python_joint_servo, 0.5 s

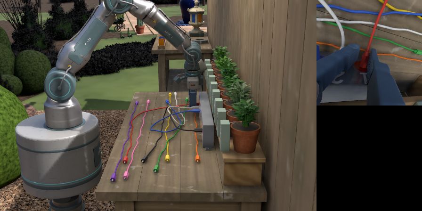R joints -9 32 100 18 45 0, 585 145 44, 2 23 -97, 6 97 23, 22. Torso joints 106. Base. Camera 425 -1588 610, 0 95 -31, 100 -1 -3
arm.servo_j([-0.160, 0.566, 1.752, 0.316, 0.786, 0.005])
arm.gripper.move(0.022)
torso.move(0.106)
base.move(0.000, 0.000, 0.000)

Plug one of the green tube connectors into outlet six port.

arm.servo_j([-0.202, 0.488, 1.783, 0.290, 0.847, -0.049])
